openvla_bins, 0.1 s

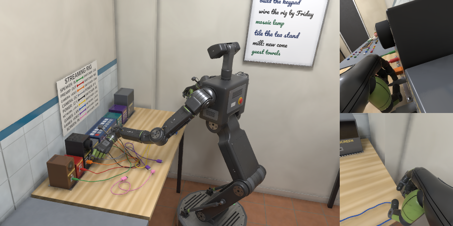R 121 -110 2329, -43 89 13, -51 -36 78, 11, tips 17 29 106, 17 65 108, 6 44 74, -10 41 66, -21 39 59. L -447 274 1734, -51 86 5, 11 0 99, 0, tips 16 -35 106, 19 -55 108, 7 -45 62, -10 -43 55, -22 -42 50. Base. Camera 1826, 4 -91 -42

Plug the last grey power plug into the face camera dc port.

128 128 128 128 128 128 30 128 128 128 128 128 128 128 128 128 128 128 128 128 128 128 128 129 128 128 129 134 0 128 128 128 128 128 128 128 128 128 128 128 128 128 128 128 128 128 128
